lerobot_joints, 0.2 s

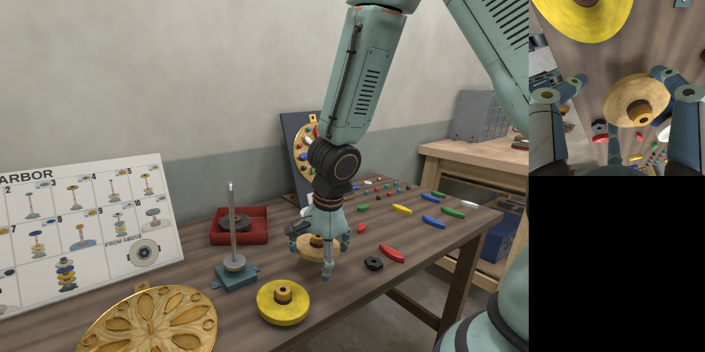R joints -17 19 141 -69 11 114, 313 65 66, 17 -10 -98, 85 -49 19, 106, tips 0 -55 149, 60 26 148, -59 25 147. Torso joints 263. Base. Camera -69 425 440, 82 -46 -33, -49 -87 -1
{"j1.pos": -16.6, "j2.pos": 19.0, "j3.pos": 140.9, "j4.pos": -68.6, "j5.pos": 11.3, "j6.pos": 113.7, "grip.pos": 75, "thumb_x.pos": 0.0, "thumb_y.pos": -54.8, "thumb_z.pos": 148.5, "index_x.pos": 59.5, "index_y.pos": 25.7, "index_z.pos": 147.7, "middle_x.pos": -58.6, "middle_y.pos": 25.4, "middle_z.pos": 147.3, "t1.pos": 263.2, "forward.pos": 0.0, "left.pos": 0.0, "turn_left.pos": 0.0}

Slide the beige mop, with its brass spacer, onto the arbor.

{"j1.pos": -17.6, "j2.pos": 11.1, "j3.pos": 141.3, "j4.pos": -47.7, "j5.pos": 16.0, "j6.pos": 92.7, "grip.pos": 65, "thumb_x.pos": 0.0, "thumb_y.pos": -54.6, "thumb_z.pos": 148.5, "index_x.pos": 38.6, "index_y.pos": 22.2, "index_z.pos": 149.1, "middle_x.pos": -37.5, "middle_y.pos": 22.0, "middle_z.pos": 147.7, "t1.pos": 263.3, "forward.pos": -0.2, "left.pos": 0.0, "turn_left.pos": 0.0}
